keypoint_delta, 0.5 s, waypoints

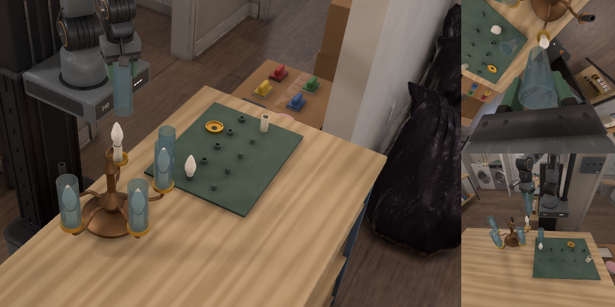R -212 880 1351, 1 100 0, -92 1 -40, 51. Base. Camera 1259, 6 64 76, 100 -9 0

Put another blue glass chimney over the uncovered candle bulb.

R486579481492500498502498497 B500500500
